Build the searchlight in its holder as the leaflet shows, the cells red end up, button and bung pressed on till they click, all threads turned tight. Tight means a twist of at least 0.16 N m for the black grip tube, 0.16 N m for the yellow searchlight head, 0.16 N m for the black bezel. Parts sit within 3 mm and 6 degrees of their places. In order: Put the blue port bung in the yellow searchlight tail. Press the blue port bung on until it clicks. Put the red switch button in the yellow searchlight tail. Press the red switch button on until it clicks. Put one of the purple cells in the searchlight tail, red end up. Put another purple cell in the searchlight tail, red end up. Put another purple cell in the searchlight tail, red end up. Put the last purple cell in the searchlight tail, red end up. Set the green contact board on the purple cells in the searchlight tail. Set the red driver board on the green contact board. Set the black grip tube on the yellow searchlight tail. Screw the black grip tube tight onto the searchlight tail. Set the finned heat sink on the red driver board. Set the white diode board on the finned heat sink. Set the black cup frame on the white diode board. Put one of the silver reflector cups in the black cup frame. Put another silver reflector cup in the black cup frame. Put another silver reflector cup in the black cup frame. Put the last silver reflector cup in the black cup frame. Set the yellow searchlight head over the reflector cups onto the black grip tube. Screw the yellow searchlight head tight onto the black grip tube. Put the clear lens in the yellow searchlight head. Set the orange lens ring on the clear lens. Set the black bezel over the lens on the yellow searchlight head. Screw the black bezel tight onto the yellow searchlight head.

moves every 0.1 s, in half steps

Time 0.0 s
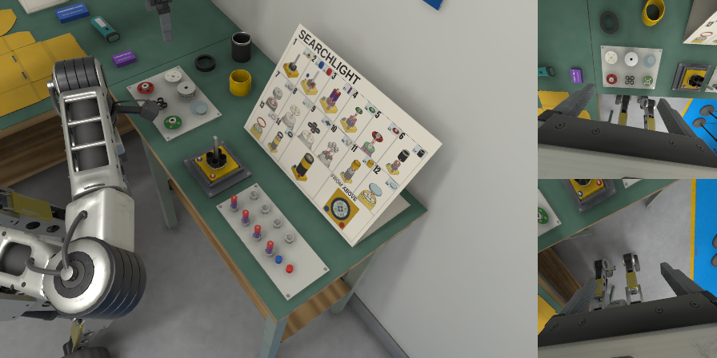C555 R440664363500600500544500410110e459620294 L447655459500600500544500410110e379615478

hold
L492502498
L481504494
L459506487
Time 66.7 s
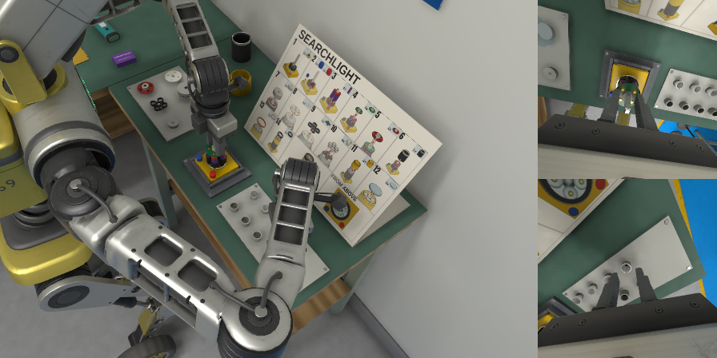C555 R523706353500600500523500403030e504637285 L482694402500600501559500420027e451630466

hold
L500498500
L500488500
L504478505
L525478521e493486508
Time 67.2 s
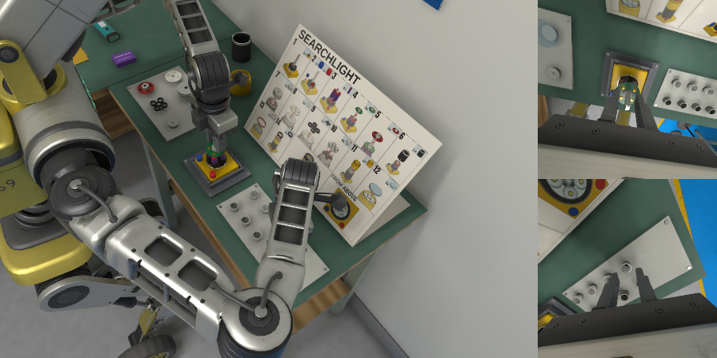C555 R523706353500600500523500403030e504637285 L482692402500600501559500420027e451629466

L539486540500500500503e490492513
L512502561e471500539
L470516575e448504565
L441520577
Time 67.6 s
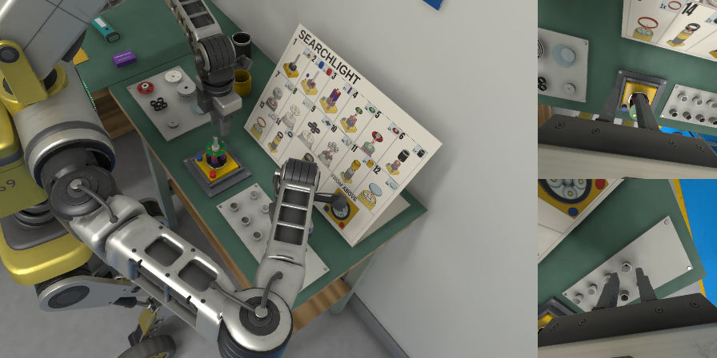C555 R523706353500600500523500403030e504637285 L482692417500600500559500420030e444628474

L430518573
L424516570
L423518569499500502500
L424518567
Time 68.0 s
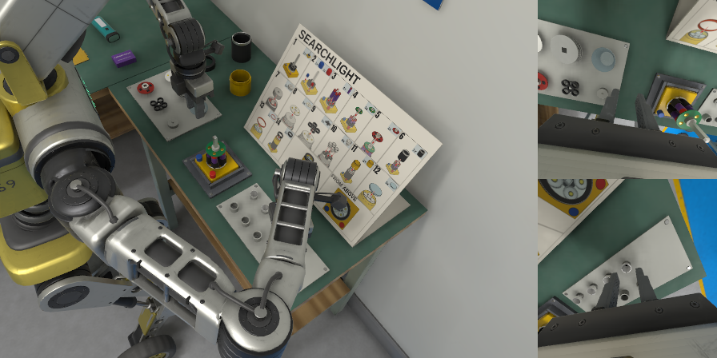C555 R523706353500600501523500403030e504637285 L465696432500600500559500419030e427630489

L425518568
L425518568e395506540
L424518570e386504533
L424516570
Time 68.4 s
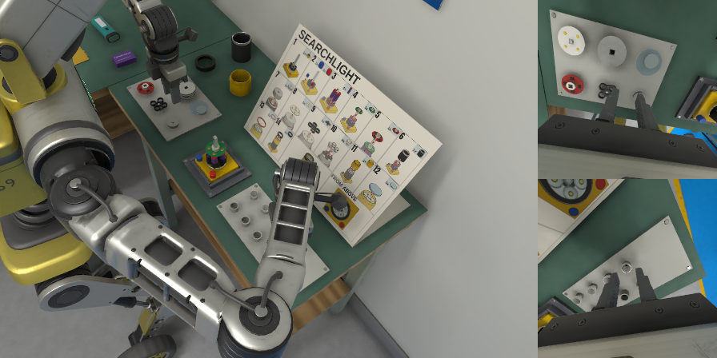C555 R523706353500600500523500403030e504636285 L449700448500600500559500419030e403632498

L425516568
L430516564
L435516560
L445514549
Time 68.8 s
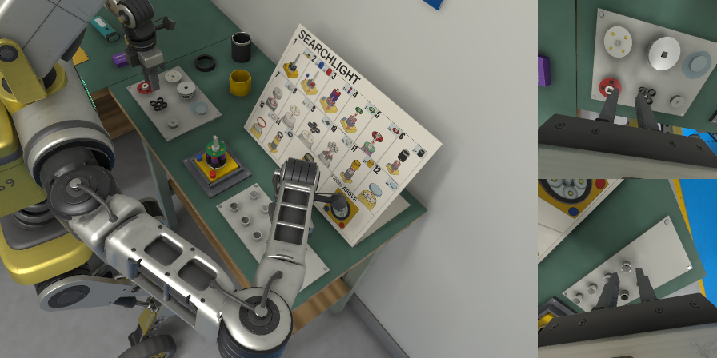C555 R523706353500600500523500403030e504636285 L435703460500600500559500419030e376636499

L458512538
L474512522
L489512512
hold
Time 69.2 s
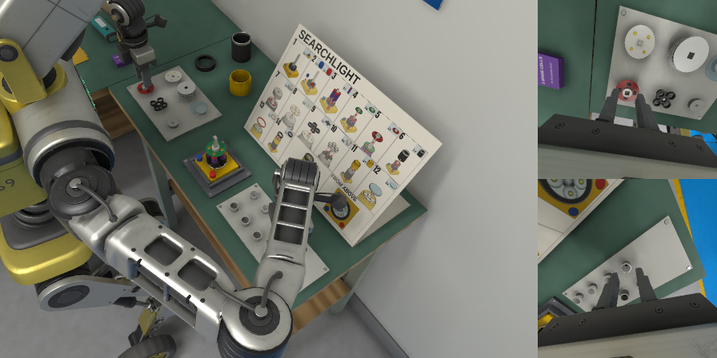C555 R523706353500600500523500403030e504636285 L429706466500600500559500419030e365637496

hold
L500500500
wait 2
L499510497500502500500
L499520497
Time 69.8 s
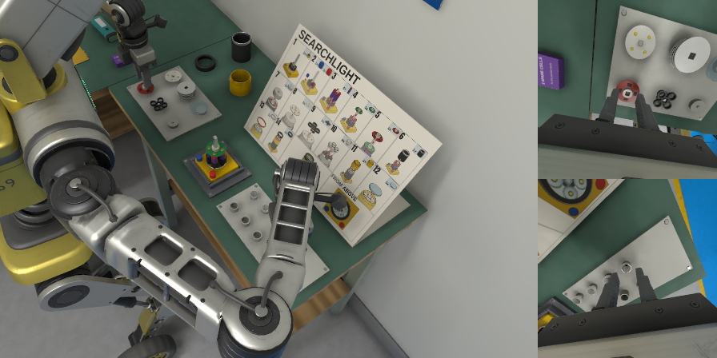C555 R523706353500600500523500403030e504636285 L429707465500600500559500419030e365638496

L498522499
L500516500
L500510500
hold
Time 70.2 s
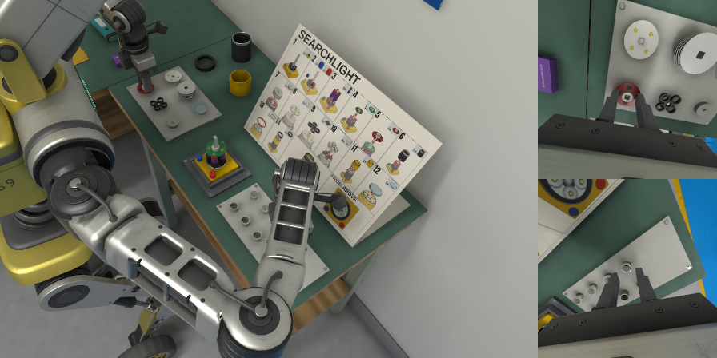C555 R523706353500600500523500403030e504636285 L429710465500600500559500419030e366638496

hold
L500500500500500500483
hold
hold
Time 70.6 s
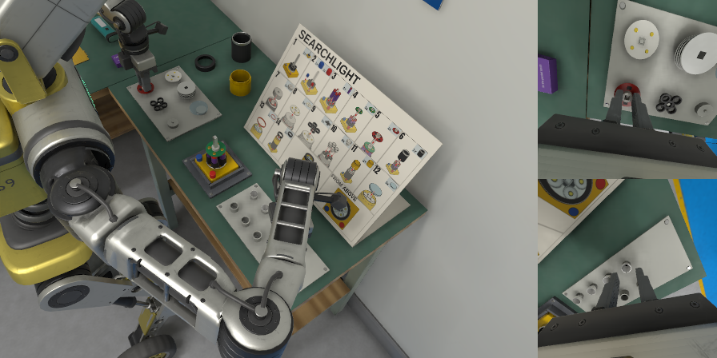C555 R523706353500600500523500403030e504636285 L429710465500600500559500419017e366638496

hold
hold
L500500500500500500495
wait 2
L500486500
L505470496
L524460474
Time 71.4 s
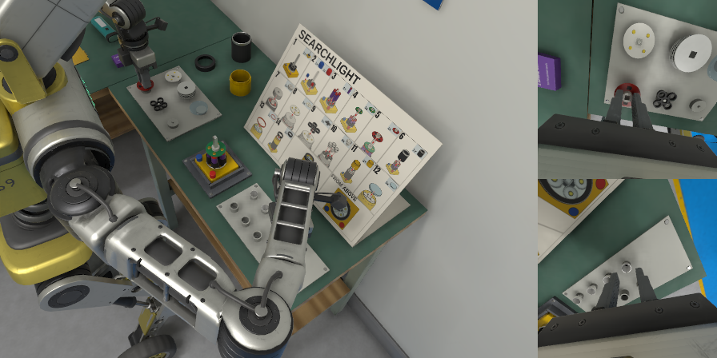C555 R523705353500600500523500403030e504636285 L430706464500600500559500419017e366638496

L543456448
L557458431500500500500e610474520
L563462423e632468509
L567464421e636468498
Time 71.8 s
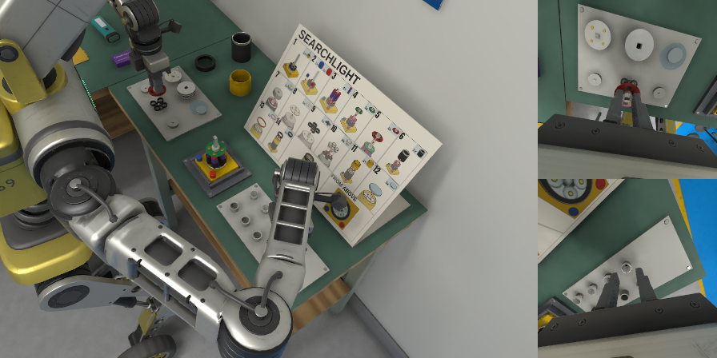C555 R523705353500600500523500403030e504636285 L442697449500600501559501419017e389633500

L568464419e632474484
L567466421e623474472
L567466421e615472461
L567464421e608472450
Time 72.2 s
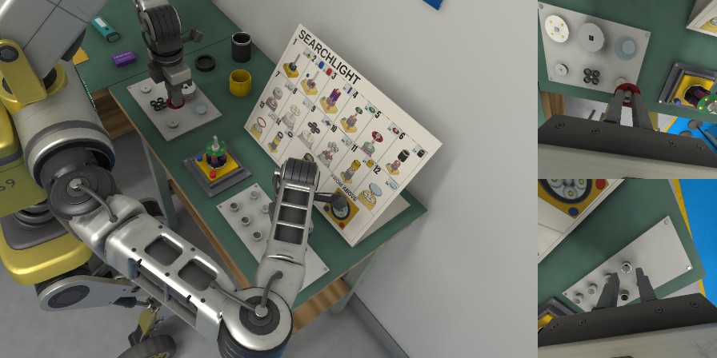C555 R523706353500600500523500403030e504636285 L457689432500600500559501419017e417626494

L566464418e600476444
L567464421e590476438
L567464421
L563466423
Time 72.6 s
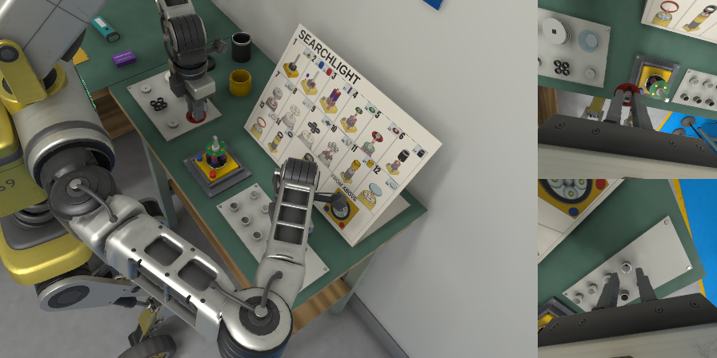C555 R523706353500600500523500403030e504636285 L472681414499600500559501419017e437621480

L558470429
L548484442
L538502457
L522514478
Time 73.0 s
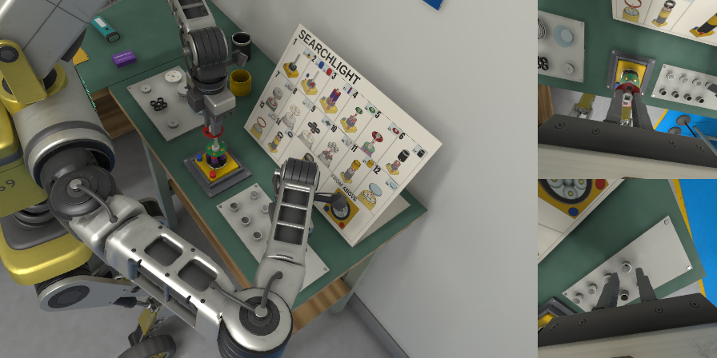C555 R523706353500600500523500403030e504636285 L481679402500600500559500419017e448620467

L507518492
hold
L500504500
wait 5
L500502500
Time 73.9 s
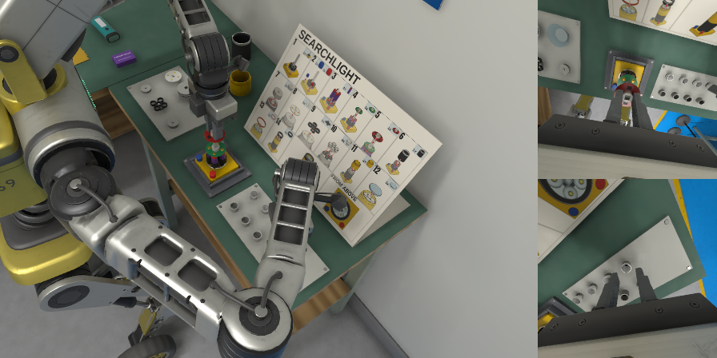C555 R523706353500600500523500403030e504636285 L482681402500600500559500419017e449621466

L499506502500498500500
L499510502
L500510500
L500508500
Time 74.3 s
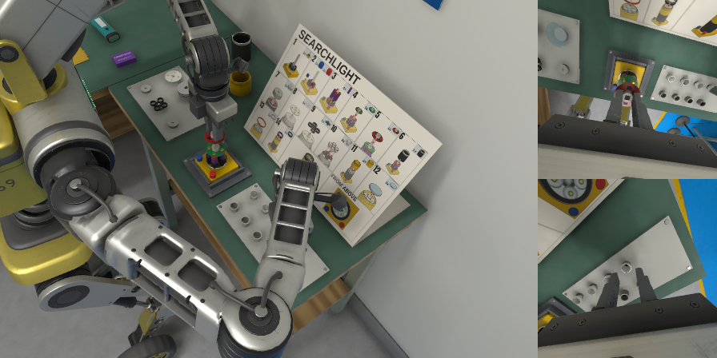C555 R523706353500600500523500403030e504636285 L482683402500600500559500420017e449622466

L500508500
L500506500
hold
hold
hold
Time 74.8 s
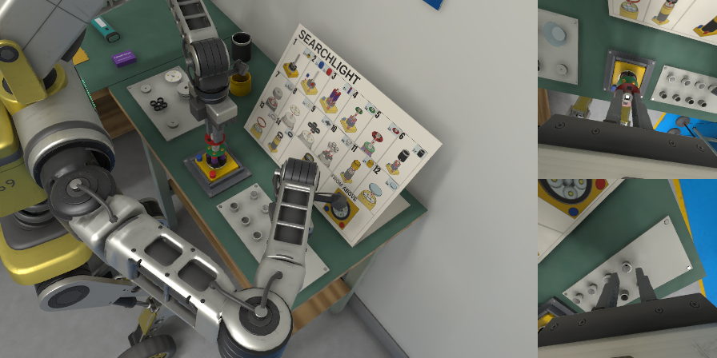C555 R523706353500600500523500403030e504636285 L482684402500600500559500420017e450623466

L500510500
L500520500
L500528500
L500530500
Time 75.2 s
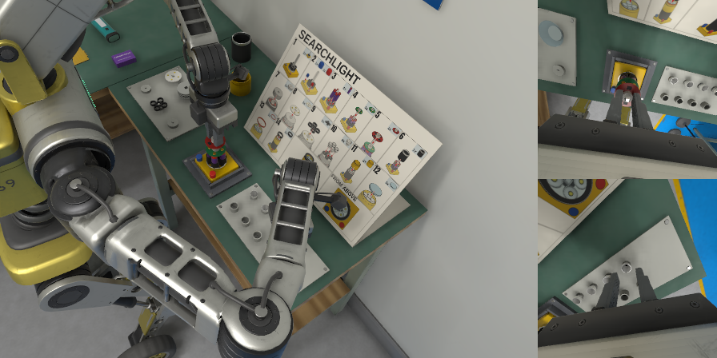C555 R523706353500600500523500403030e504636285 L482688402500600500559500420017e450625466

L500524500
L500516500
L500508500
L500504500500500500510
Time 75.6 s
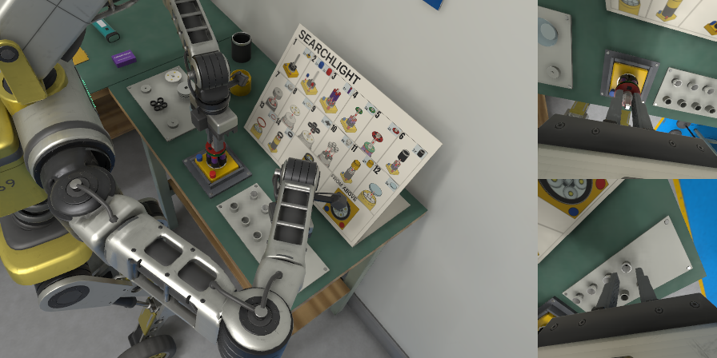C555 R523706353500600500523500403030e504636285 L482692402500600500559500420017e450627466

hold
hold
hold
L500498500
L503488502
